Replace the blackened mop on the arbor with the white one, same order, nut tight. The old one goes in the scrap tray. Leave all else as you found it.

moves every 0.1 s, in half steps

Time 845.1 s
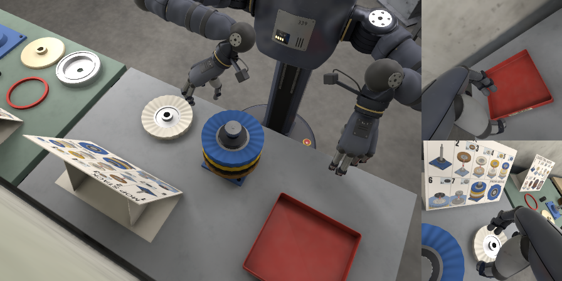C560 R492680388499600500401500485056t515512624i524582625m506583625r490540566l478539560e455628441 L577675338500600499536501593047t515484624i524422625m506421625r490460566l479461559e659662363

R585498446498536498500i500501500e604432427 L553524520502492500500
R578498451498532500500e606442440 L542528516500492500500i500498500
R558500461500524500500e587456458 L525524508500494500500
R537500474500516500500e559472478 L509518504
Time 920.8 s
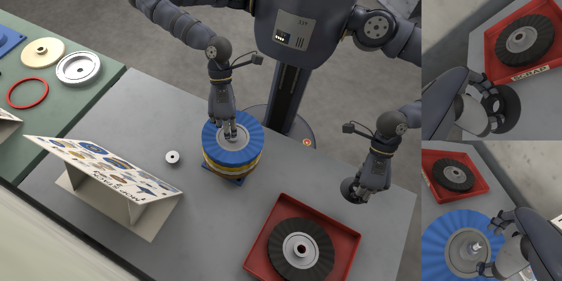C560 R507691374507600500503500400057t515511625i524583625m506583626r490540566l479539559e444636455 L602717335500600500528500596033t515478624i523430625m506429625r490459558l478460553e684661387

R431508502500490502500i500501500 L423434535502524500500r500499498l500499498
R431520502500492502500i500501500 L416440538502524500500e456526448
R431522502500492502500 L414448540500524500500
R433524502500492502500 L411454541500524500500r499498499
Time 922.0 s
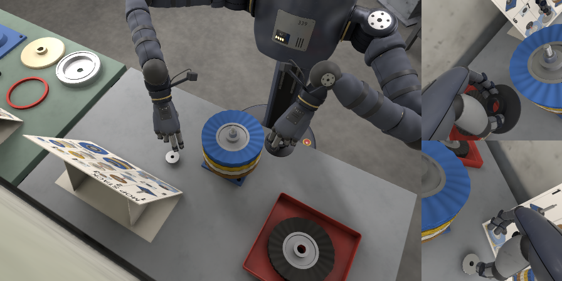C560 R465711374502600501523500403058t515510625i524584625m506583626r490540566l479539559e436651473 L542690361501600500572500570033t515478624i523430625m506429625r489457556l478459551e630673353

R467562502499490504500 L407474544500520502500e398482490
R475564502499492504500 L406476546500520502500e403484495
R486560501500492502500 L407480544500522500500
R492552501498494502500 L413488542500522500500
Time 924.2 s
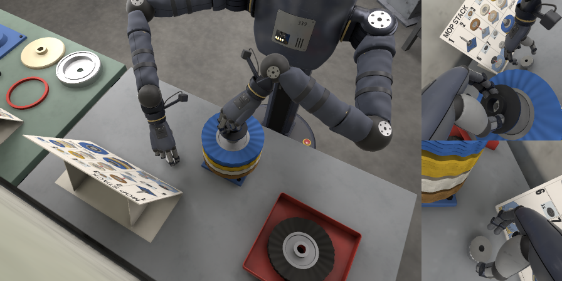C560 R458737375500600500531500405058t515510625i524584625m506583626r490540566l479539559e436662471 L511694375500600500587500549033t515478624i523430625m506429625r489457556l478459551e601673353

R498546500 L500538500
R500536500t500504500i500496500m500496500 L500530500t503475493i499512497m500513496
R502526500t500505500i500495500m500495500 L502524502t500491498i500504499m500505499
R500518502i500495500m500495500 L502516500t499501500i500499500m500499500
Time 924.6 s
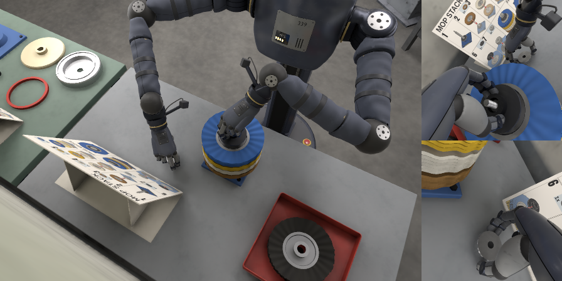C560 R458744374500600500531500405052t515513625i524580625m506580626r490540566l479539559e437665469 L511700375500600500587500549034t516478624i524430625m506429626r489457556l478459551e602678354

Rt500504500i500495500m500495500 Lt500502500i499498500m500498500
Rt500504500i500495500m500494500 L500500502t500503500i499497500m500497500
R502498500t500500499i500499500m500499500 Lt500503500i500496500m500496500
Rt501513498i499494499m500494498r500500499l500500499 Lt500510500i500490500m500490500r500502504l500500503
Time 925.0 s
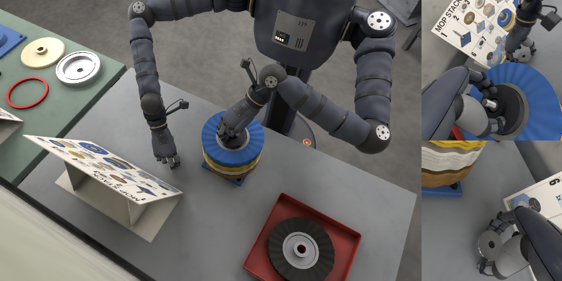C560 R458745375500600500531500405048t515514624i524577626m506577626r490540566l479539559e437666469 L511701375500600500587500549043t515483624i523425625m506424626r489457556l478459551e602679354

Rt502526494i499489498m500489496r500500497l500500497 Lt500508500m500492500r500501504l500501503
R500498500t503535491i498484497m500484495 L502500500i500494500r500502507l501502506
Rr500500497l501500497 Lt500501500r500500504l501501503
R500496500t502535490i498482496m499482494r500500497l501501498 Li501500500r500500503l500500503
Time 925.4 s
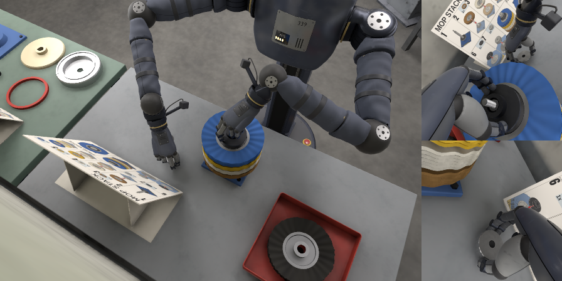C560 R458745375500600500531500405044t516517624i524576625m506576625r490540563l479539556e437666469 L511701375500600500587500549057t515489624i523417625m506417626r490459562l478460557e603679354

R500488500500496500500l501501498 L500492500500498500500r500500502l500500502
R500478500500490500500r500500497l500500498 L500484500500496500500r500500502
R500460500500482500500 L502470500500494500500r500500502e490474498
R502444500500474500500r500501497l500500498 L504456499500490500500l501500501
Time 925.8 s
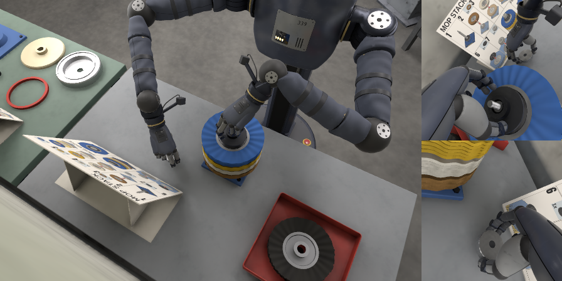C560 R458741375500600501539500408043t515517624i524575625m505576625r490540559l479540554e436665470 L511698375500600500586500552057t515489624i524418625m506417626r490459565l478460558e601676354

R502432498498468500500 L517448495500486500500r500501501
R500428500500466500500 L531450487500484500500
R500426500500466500500r499501498l500501499 L545458477500484500500
R506426499500464500500 L556470473500484500500
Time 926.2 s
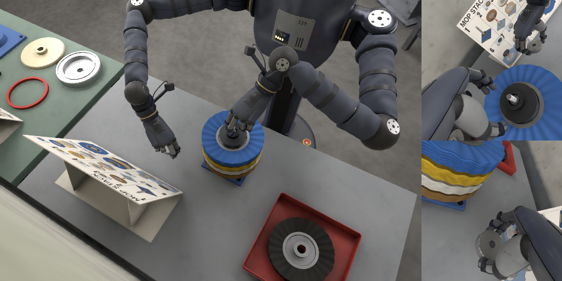C560 R458726375500600500560500420043t515517624i524575625m505576625r490541557l479540552e436662470 L517687372500600500579500561057t515489624i524418625m506417626r490460566l479460559e604670352

R508430499500464500500e503480482 L562480472500484500500
R510432500500464500500e504476476 L562488472500484498500
R514436500502464500500t504534490r500501499l500501499e505478472 L562490472500486498500
R518440499502464500500e508484469 L562490472500486498500
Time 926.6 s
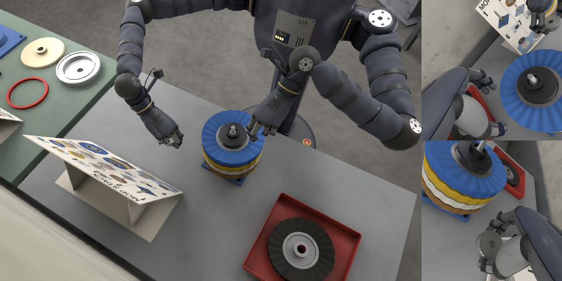C560 R460711375500600500580500440043t515517624i524575625m505576625r490542556l478541551e437658465 L531684366500600500571500570057t515489624i524418625m506417626r490460566l479460559e615669351

R523442498500464500500e510482469 L562488470500486500500e565486499
R529446499500464500500e510480467 L562490470500486500500e571470502
R535450500500466500500e512482468 L562490472500486500500e570472506
R538456501502466500500e514484468 L562488472500486500500
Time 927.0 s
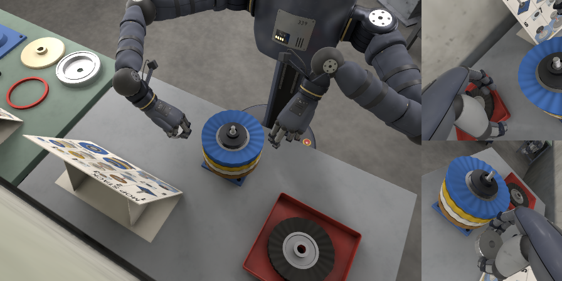C560 R466699374500600499593500464043t515517624i524575625m505576625r490543556l478542551e440654458 L545682360500600500563500577057t515489624i524418625m506417626r490460566l479460559e631664352

R543462499502464500500e515486462 L562490472500486498500
R549466499500464500500e516484464 L562490472500486498500
R557472498500464500500 L562492470500484500500
R565478501502464500500 L562494472500484500500
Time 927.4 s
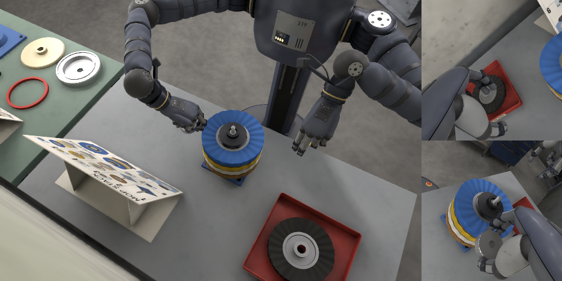C560 R479692374500600500600500495043t515517624i524575625m505576625r490543556l478542551e443651450 L560680353500600500553500585057t515489624i524418625m506417626r490460566l479460559e644664356

R569476498500464500500 L560490472500486500500
R571482500500464500500 L562494472500486498500
R571482500500466500500 L562494470500484498500
R571482498500466500500e530488457 L562494470498484500500
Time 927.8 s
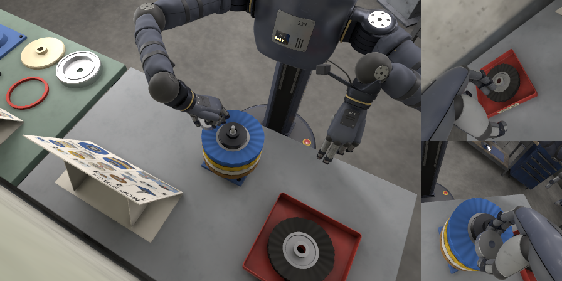C560 R494688375500600500597500522043t515517624i524575625m505576625r490543556l478542551e449650441 L574678346500600500542500591057t515489624i524418625m506417626r490460566l479460559e657663361

R571482498500464500500t502535490e535486453 L562498472498484500500
R569486500500464498500e537492454 L562502472500484500500
R561494501500466498500e536496458 L555506475500484500500
R549504499500468500500 L544512481500486500500
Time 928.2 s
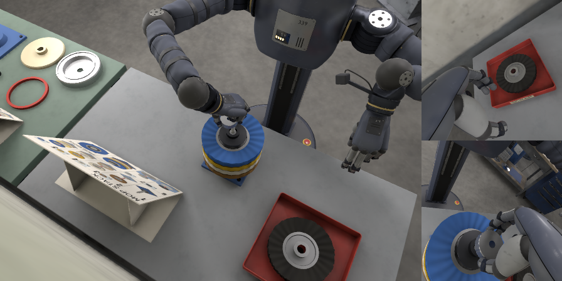C560 R509686374500600500588500548043t515517624i524575625m505576625r490543556l478542551e457648431 L587679341500600500531500595057t515489624i524418625m506417626r490460566l479460559e668661370

R527512499500476500500 L524514488500490500500
R508516499500484500500 L511512494500494500500
R500512502
hold
